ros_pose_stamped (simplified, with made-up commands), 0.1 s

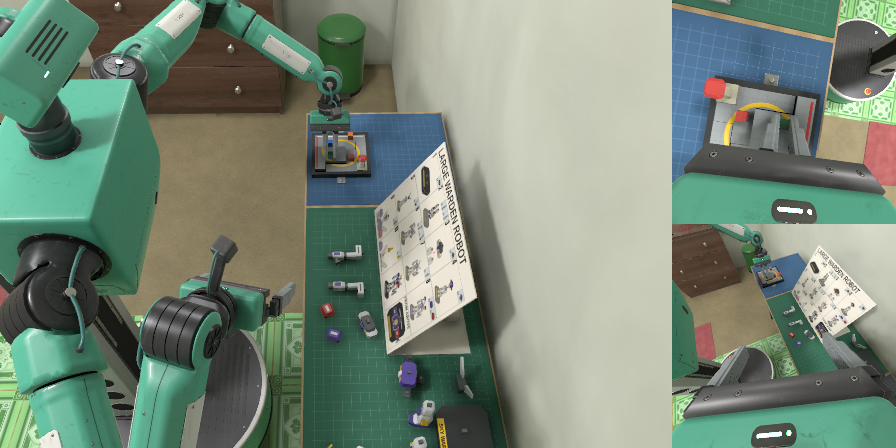R 371 -216 464, 27 70 -67, 96 -28 10, 110. L 504 466 43, 0 -43 -90, -100 1 0, 14. Base. Camera 483 -647 1186, 2 60 -80, 100 -3 0
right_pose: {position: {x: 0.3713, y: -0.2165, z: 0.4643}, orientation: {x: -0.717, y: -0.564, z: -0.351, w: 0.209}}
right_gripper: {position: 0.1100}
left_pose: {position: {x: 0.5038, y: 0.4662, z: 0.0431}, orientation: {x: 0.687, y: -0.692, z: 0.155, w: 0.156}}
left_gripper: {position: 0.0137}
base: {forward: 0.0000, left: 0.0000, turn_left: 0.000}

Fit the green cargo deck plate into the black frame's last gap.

right_pose: {position: {x: 0.3713, y: -0.2164, z: 0.4643}, orientation: {x: -0.717, y: -0.564, z: -0.352, w: 0.209}}
left_pose: {position: {x: 0.5037, y: 0.4657, z: 0.0410}, orientation: {x: 0.687, y: -0.692, z: 0.155, w: 0.156}}
left_gripper: {position: 0.0000}
base: {forward: -0.0001, left: 0.0001, turn_left: 0.000}
